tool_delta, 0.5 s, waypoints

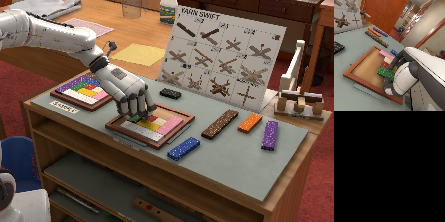R -83 670 1050, 19 98 -3, 82 -17 -55, 17, tips 24 38 156, 25 88 157, 9 64 89, -14 61 80, -32 60 72. Base. Camera 1563, 1 52 85, 100 -1 0

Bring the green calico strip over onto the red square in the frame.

R489578480506496506512t500490503i498512501m500499505r500499503l500499503 B500500500
